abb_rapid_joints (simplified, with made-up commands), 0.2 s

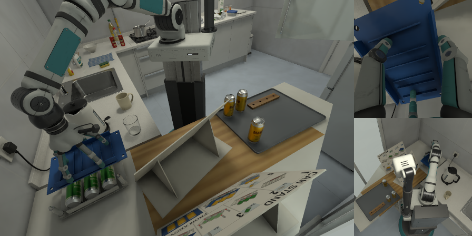R joints 15 58 64 0 58 16, 721 -171 191, -1 0 -100, 86 -51 -1, 147, tips 0 -81 150, 84 -27 147, 53 71 147, -43 60 150, -87 -28 146. Torso joints 871. Camera 942 301 637, -69 -28 -67, -26 96 -13
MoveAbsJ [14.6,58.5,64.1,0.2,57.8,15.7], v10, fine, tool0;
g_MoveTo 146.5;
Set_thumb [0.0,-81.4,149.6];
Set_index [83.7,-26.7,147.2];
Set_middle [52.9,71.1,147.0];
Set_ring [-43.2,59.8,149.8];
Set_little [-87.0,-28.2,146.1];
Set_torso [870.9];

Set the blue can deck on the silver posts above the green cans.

MoveAbsJ [16.0,68.1,50.8,-0.1,61.2,14.3], v300, fine, tool0;
g_MoveTo 131.6;
Set_thumb [0.0,-81.5,149.6];
Set_index [77.1,-25.2,149.3];
Set_middle [47.7,65.4,149.6];
Set_ring [-44.0,60.0,150.4];
Set_little [-75.6,-24.4,150.5];
